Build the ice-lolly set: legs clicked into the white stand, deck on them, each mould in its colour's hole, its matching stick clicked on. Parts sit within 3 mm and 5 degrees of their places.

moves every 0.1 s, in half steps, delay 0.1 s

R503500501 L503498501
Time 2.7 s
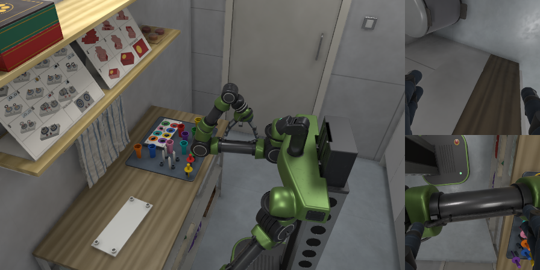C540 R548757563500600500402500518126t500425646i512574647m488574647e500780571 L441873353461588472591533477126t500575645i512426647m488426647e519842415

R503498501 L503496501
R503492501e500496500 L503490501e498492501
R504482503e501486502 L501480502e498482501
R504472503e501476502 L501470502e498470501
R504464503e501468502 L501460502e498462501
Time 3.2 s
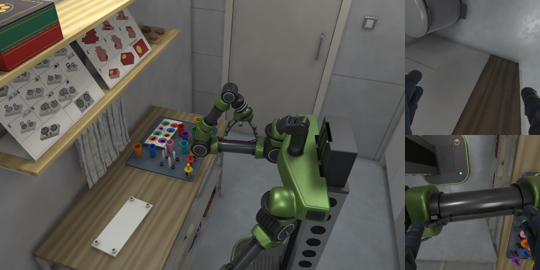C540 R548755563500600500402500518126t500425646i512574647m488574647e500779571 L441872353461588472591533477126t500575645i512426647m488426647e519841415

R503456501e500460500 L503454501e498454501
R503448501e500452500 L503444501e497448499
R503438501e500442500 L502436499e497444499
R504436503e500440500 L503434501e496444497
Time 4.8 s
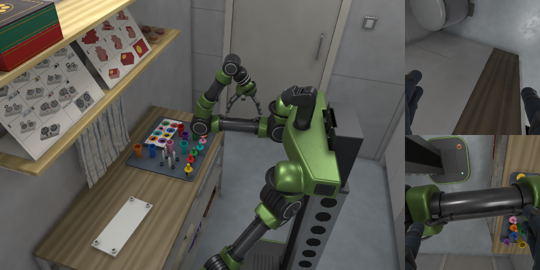C540 R548719563500600500402500518126t500425646i512574647m488574647e500742571 L441835353461588472591533477126t500575645i512426647m488426647e518804415

R504446503e500450500 L503444501e498446501
R504448503e500452500 L501444502e498446501
R504448503e500452500 L501446502e498446501
R504448503e500452500 L503446501e498446501
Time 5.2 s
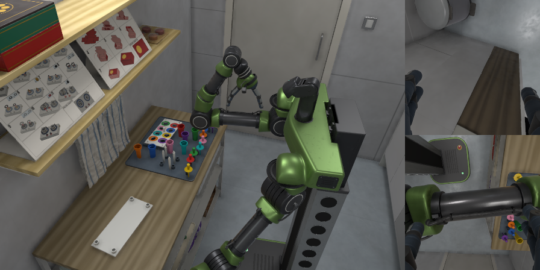C540 R548710563500600500402500518126t500425646i512574647m488574647e500733571 L441826353461588472591533477126t500575645i512426647m488426647e518795415

R503446501e500448500 L503444501e498446501
R503446501e500450500 L503444501e498446501
R503446501e500450500 L503444501e498446501
R504448503e500452500 L503444501e498446501
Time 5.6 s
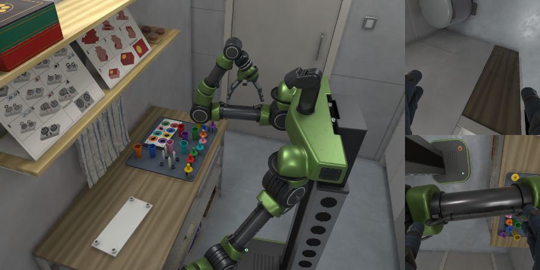C540 R548702563500600500402500518126t500425646i512574647m488574647e500726571 L441818353461588472591533477126t500575645i512426647m488426647e518789415

R504448503e500452500 L501444502e498446501
R504450503e500454500 L501446502e498448501
R504450503e500454500 L501448502e498448501
R504450503e500454500 L503448501e498448501
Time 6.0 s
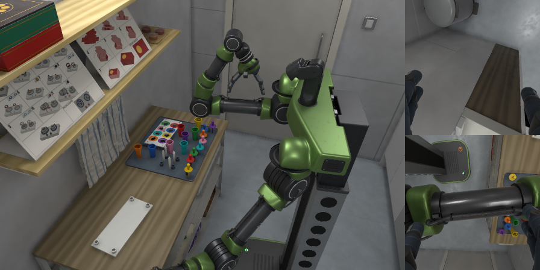C540 R548693563500600500402500518126t500425646i512574647m488574647e500717571 L441809353461588472591533477126t500575645i512426647m488426647e518780415

R504448503e500452500 L503446501e498448501
R504450503e500454500 L504448503e498448501
R504448503e500452500 L504446503e498448501
R504450503e500454500 L504448503e498448501
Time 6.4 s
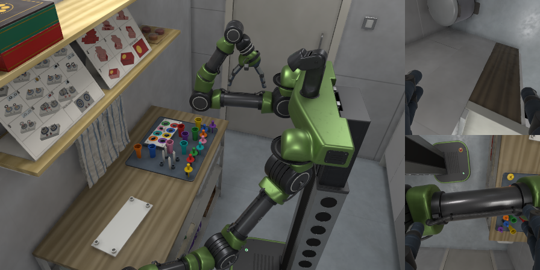C540 R548685563500600500402500518126t500425646i512574647m488574647e500708571 L441801353461588472591533477126t500575645i512426647m488426647e518771414

R503454501e500458500 L503452501e498448501
R503462501e502466499 L503460501e501450502
R503472501e502476499 L503470501e501460502
R504482503 L501480502e498474501
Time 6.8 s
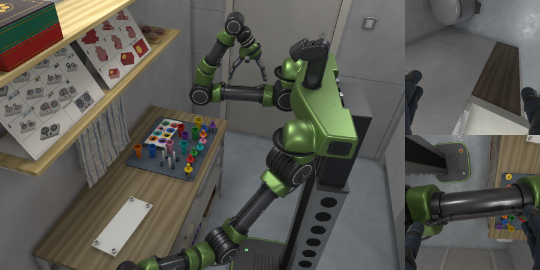C540 R548677563500600500402500518126t500425646i512574647m488574647e500700571 L441793353461588472591533477126t500575645i512426647m488426647e518763415

hold
L501492502
hold
hold
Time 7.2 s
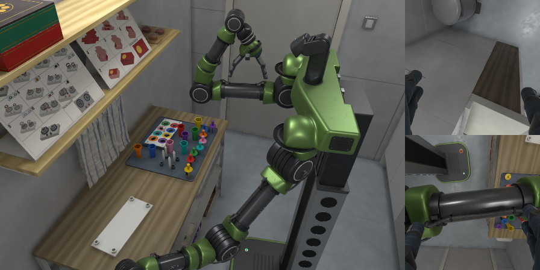C540 R548675563500600500402500518126t500425646i512574647m488574647e501699571 L441791353461588472591533477126t500575645i512426647m488426647e519760415

hold
R507498505495504482500 L500496536500518500500t500498500i500502500m500502500
R510498511493506463500 L498496575500538500500t500490500i500510500m500510500
R511498517485510440500 L499496617500562500500t500488500i500512500m500512500
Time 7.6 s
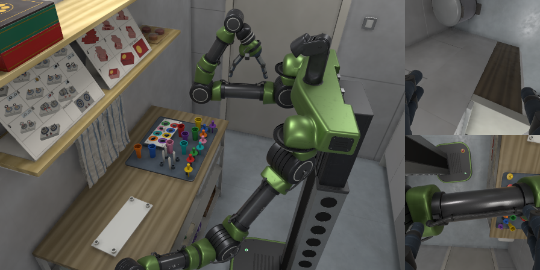C540 R549674563508600498402509519126t500425646i512574647m488574647e501702573 L441791357459588476589533469126t500572646i512429647m488429647e520762417

R510496524483512426500 L503494642499574498500t500489500i500511500m500511500
R506492526478512417500 L517494653497582495500t500489500i500511500m500511500
R503488523476510413500 L529496654494586492500t500489500i500511500m500511500
R495486521475510412500 L544496648493586490500t500489500i500511500m500511500
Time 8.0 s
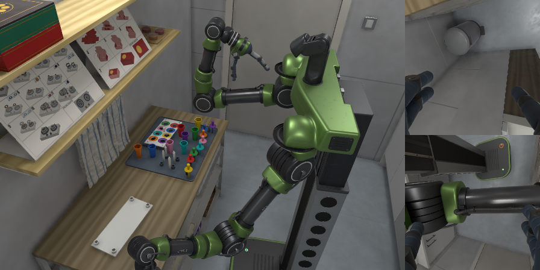C540 R550673566546588487415547522126t500425646i512574647m488574647e505715578 L441790379454588492571531437100t500559646i512442647m488442647e526769425

R489488519474508412500 L554498643491586487500t500489500i500511500m500511500
R480490519474506412500 L566498635490586485500t500489500i500511500m500511500
R474492520472504413500 L575498626486586482500t500489500i500511500m500511500
R467498519471502412500 L585498614484584481500t500489500i500511500m500511500
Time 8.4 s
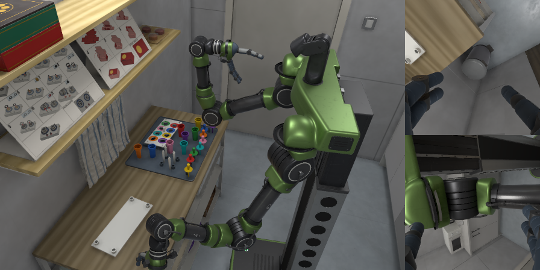C540 R548670569585544472457590513126t500425646i512574647m488574647e519743579 L452790407463592510527521406070t500544646i512457647m488457647e540778438

R463504516471500412500 L591498604481584480500t500488500i500512500m500512500
R458514510471496412500 L599498593480582479500t500488500i500512500m500512500
R456522507474494412500 L604498582480582479500t500488500i500512500m500512500
R455536500474492412500 L609498568478580478500t500488500i500512500m500512500
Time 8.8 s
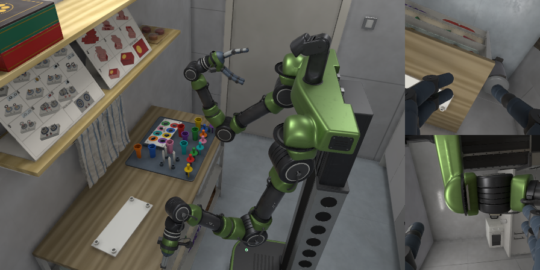C540 R542670571595497470502600498126t500425646i512574647m488574647e532759575 L466790422478597513487510401047t500532646i512468647m488468647e550781443

R455548496476490413500 L609498557475580477500t500492498i500507499m500507499
R460564491476490413500 L602496542476572479500t500496500i500503500m500503500
R466578486478490412500 L588494532479560481500t500493498i500505499m500505499
R476592483477490411500 L557496516487538487500t500485495i500512497m500512497
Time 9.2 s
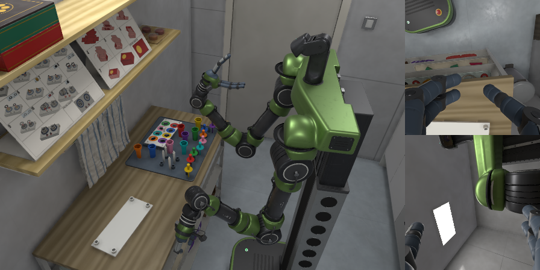C540 R534677571582446479552584486126t500425646i512574647m488574647e557777565 L485790431495600504445501416029t500523645i512477647m488477647e566784447

R486606480480490412500 Lt500497499i500503499m500503499
R497618481480490412500 Lt500504502i500499501m500499501
R508630480482492411500
R525640483483494410500 L500498500500500500500i500497501m500497501
